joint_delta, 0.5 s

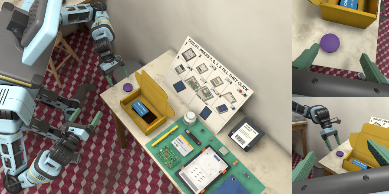R joints 26 40 20 136 -66 64 -62, 382 -211 234, 32 95 -7, 88 -27 39, 110. L joints 91 43 -71 128 -126 71 33, 467 76 72, 39 -43 -81, -75 -67 0, 88. Torso joints 374. Base. Camera 669 -712 1261, -4 50 -86, 100 7 0

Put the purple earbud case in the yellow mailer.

L473480485436472459465500 B500500500
